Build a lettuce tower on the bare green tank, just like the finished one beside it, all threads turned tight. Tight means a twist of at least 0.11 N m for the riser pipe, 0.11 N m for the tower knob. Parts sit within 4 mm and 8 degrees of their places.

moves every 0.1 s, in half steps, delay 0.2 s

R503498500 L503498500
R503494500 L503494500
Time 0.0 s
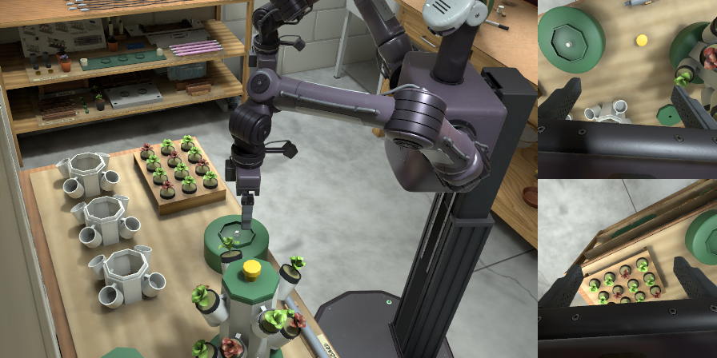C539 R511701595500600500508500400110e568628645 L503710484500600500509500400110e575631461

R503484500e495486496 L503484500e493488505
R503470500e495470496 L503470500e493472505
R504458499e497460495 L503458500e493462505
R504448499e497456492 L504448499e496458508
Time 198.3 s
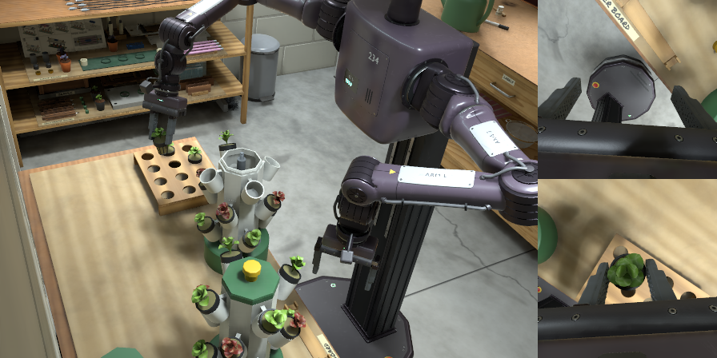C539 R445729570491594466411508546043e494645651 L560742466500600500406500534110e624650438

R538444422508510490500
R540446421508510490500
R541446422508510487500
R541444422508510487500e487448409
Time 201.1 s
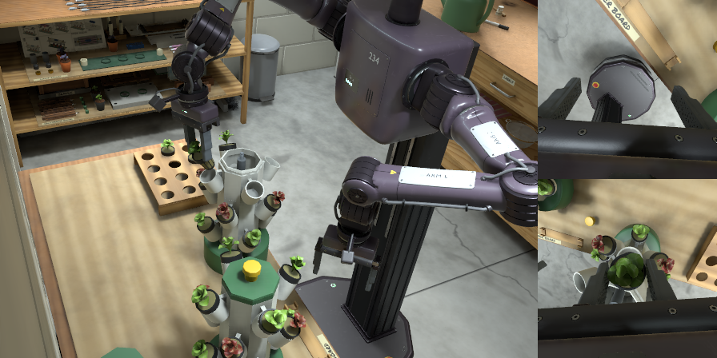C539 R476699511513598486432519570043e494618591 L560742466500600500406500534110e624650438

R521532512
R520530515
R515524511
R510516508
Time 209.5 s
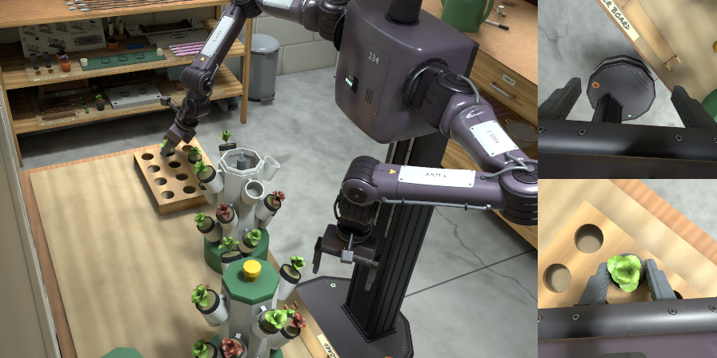C539 R440772619456588516535500594043e498658658 L560742466500600500406500534110e624650438

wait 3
R501500502
hold
hold
R503494500
R503486500
R501474502
R501460502
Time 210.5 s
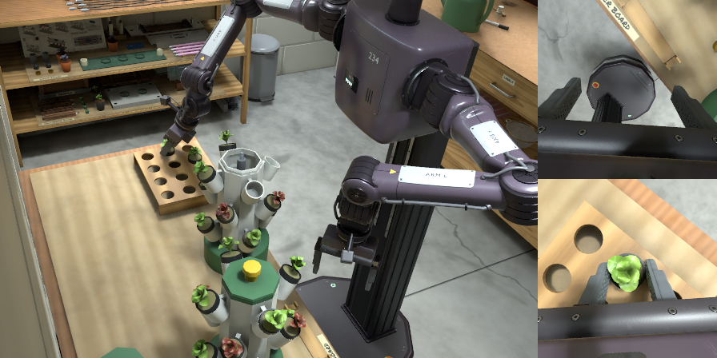C539 R440770619456588516535500594043e499657658 L560742466500600500406500534110e624650438

R503438500
R503418498500498500500
R509406491502494499500
R515404480503490498500e511472512
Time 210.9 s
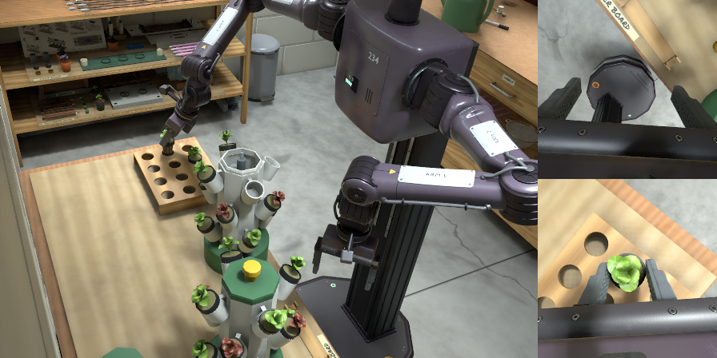C539 R441758619456588516534500594043e503653664 L560742466500600500406500534110e624650438

R526412460505480497500
R536422443509472496500
R542430434511468495500
R542432431510466493500
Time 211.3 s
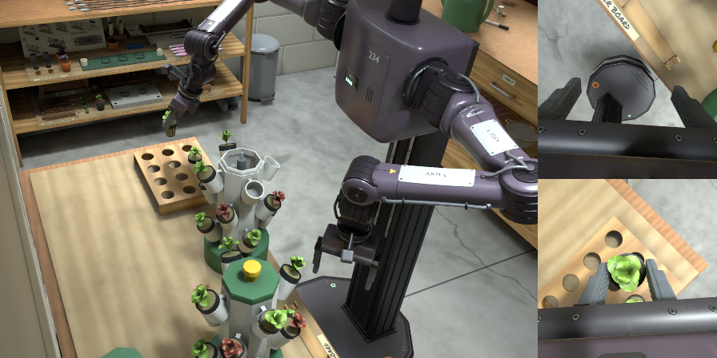C539 R446738611456589513520496598043e505648666 L560742466500600500406500534110e623649438

R545434432510466493500
R545434432508466494500e471460459
R543434433508466494500e473444455
R543432433510466493500e475428444
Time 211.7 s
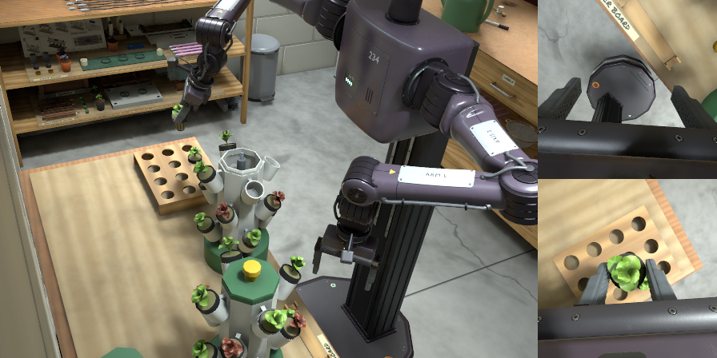C539 R455724596457590508493488599043e500642660 L560742466500600500406500534110e623649438

R545434432510466493500e482418439
R543434433509466496500e493410439
R544434435508466494500e506406439
R544432435510466493500e517404437
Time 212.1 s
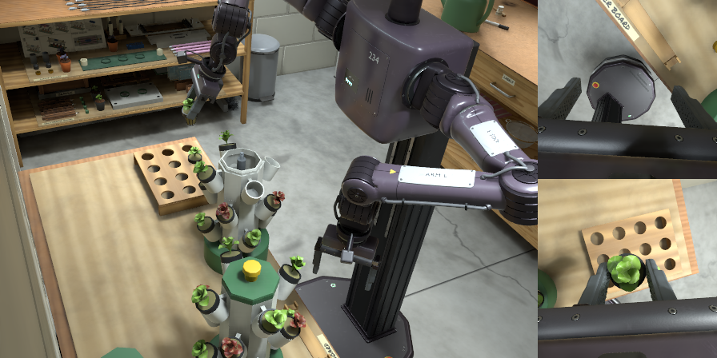C539 R464709580459591503467482593043e497625648 L560742466500600500406500534110e623649438

R544432435510466493500e521418439
R544434435508466494500e525428446
R543438433508466494500e528436446
R543444433508466494500e524450444
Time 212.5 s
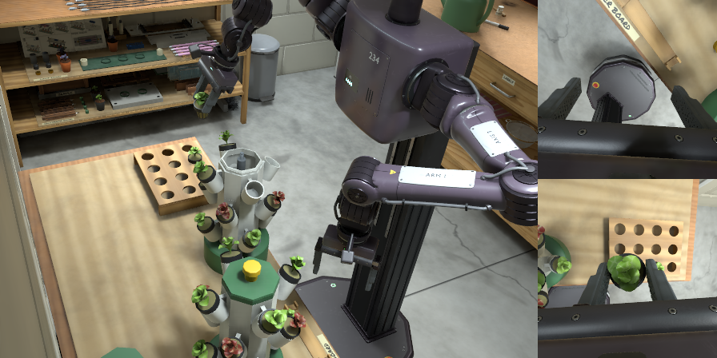C539 R474694566463593500443477579043e502606635 L560742466500600500406500534110e623649438

R547456431508466494500
R547466428510466493500
R548480422510466493500
R548492419508466494500
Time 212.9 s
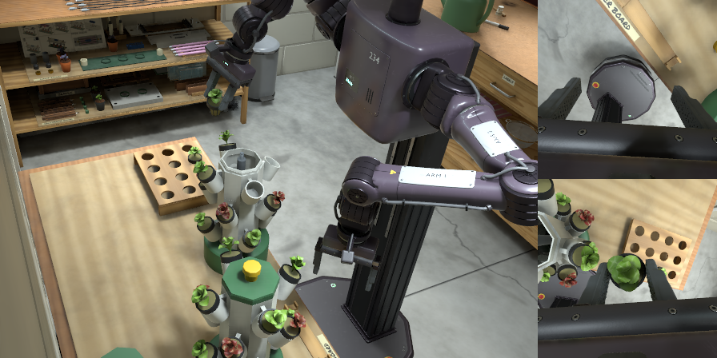C539 R484684550467595498424475560043e506597622 L560742466500600500406500534110e623649438

R549502417508466494500e510490417
R552508414508466494500e517494412
R553510416508466494500e517502412
R551510415508466494500e519506413
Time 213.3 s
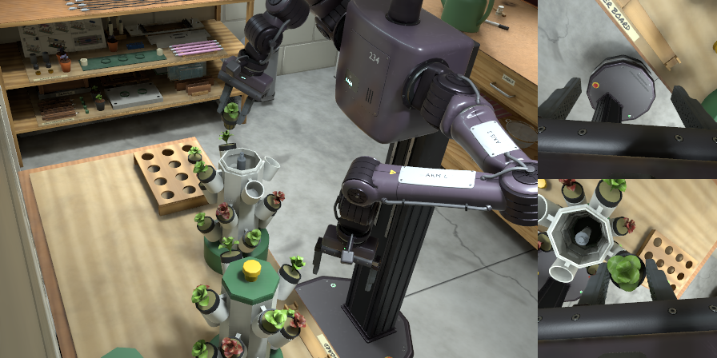C539 R494684530473596497410475536043e509594604 L560742466500600500406500534110e623649438

R551510415508466494500e527508413
R552512414508466494500e532512414
R552514417508466494500e538516415
R546520423507468495500e531526419
